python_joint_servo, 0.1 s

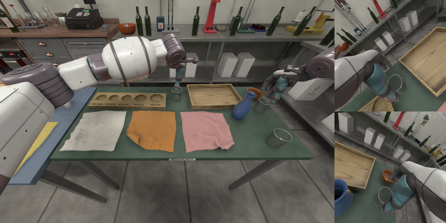R joints 115 79 -85 102 65 -60 44, 744 -544 945, 0 1 -100, 97 -24 0, 94, tips 22 1 154, 34 115 155, 9 116 154. L joints 114 23 -82 90 53 -74 59, 852 -63 942, -1 -1 -100, -98 18 1, 95, tips 22 -1 154, 34 -115 155, 9 -117 154. Torso joints 383. Base. Head 0 46. Camera 234 0 1334, 70 0 -72, 0 -100 0
right.servo_j([2.007, 1.388, -1.487, 1.784, 1.127, -1.049, 0.760])
right.gripper.move(0.094)
right.move_thumb(0.022, 0.001, 0.154)
right.move_index(0.034, 0.115, 0.155)
right.move_middle(0.009, 0.116, 0.154)
left.servo_j([1.984, 0.408, -1.433, 1.575, 0.920, -1.296, 1.024])
left.gripper.move(0.095)
left.move_thumb(0.022, -0.001, 0.154)
left.move_index(0.034, -0.115, 0.155)
left.move_middle(0.009, -0.117, 0.154)
torso.move(0.383)
base.move(0.000, 0.000, 0.000)
head.move(0.001, 0.801)

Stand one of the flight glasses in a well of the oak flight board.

right.servo_j([1.989, 1.387, -1.497, 1.783, 1.110, -1.021, 0.775])
right.move_thumb(0.022, -0.003, 0.153)
right.move_index(0.034, 0.114, 0.155)
right.move_middle(0.009, 0.114, 0.154)
left.servo_j([1.967, 0.410, -1.441, 1.578, 0.901, -1.280, 1.033])
left.gripper.move(0.092)
left.move_thumb(0.022, 0.003, 0.153)
left.move_index(0.034, -0.114, 0.155)
left.move_middle(0.009, -0.115, 0.154)
